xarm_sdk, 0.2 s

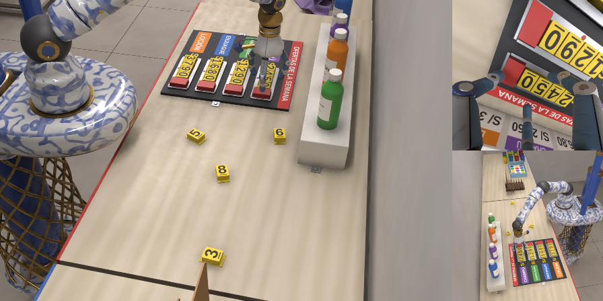R 527 344 54, -1 -1 -100, 3 100 -1, 79, tips 0 -51 147, 40 23 147, -40 22 147. Base. Camera 690 -927 945, -16 71 -68, 98 22 0
arm.set_servo_cartesian([526.7, 343.9, 54.3, -179.6, -0.7, 178.1])
arm.set_gripper_position(472)
arm.move_thumb(0.0, -50.9, 146.8)
arm.move_index(40.1, 22.7, 146.9)
arm.move_middle(-39.5, 22.3, 146.9)
base.move(0.0, 0.0, 0.0)

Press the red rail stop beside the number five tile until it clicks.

arm.set_servo_cartesian([528.6, 354.9, 50.6, -179.7, -0.6, 178.1])
arm.set_gripper_position(451)
arm.move_thumb(0.0, -45.9, 146.8)
arm.move_index(39.2, 22.7, 147.0)
arm.move_middle(-39.8, 22.4, 147.0)
